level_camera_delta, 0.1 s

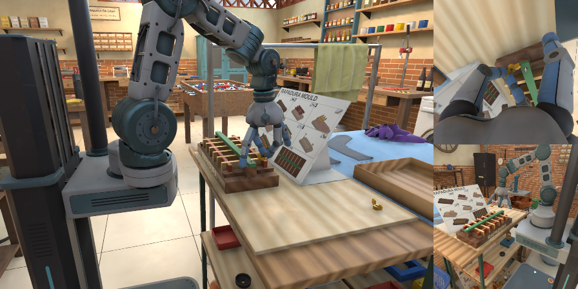R 148 273 753, 10 99 6, -60 1 80, 0, tips 0 -9 157, 97 0 156, 0 9 157, -98 0 156. Base. Camera 1187, 0 31 95, 100 1 0

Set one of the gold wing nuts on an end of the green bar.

R472501515501484501500t500507497i500500500m500489494r500500500 B500500500
